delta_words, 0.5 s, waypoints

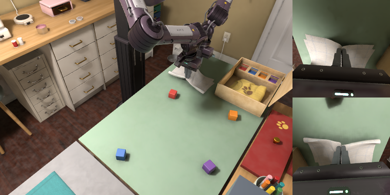R 212 708 845, 10 99 10, -78 1 63, 2. L 276 708 927, -8 99 -12, 78 -1 -63, 3. Base. Camera 759, -1 72 70, 100 1 0

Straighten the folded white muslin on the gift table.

R right 6 up 61 tipnear 1 tipright 1 close 1 L right 6 up 61 tipnear 1 tipright 1 open 1 B500500500
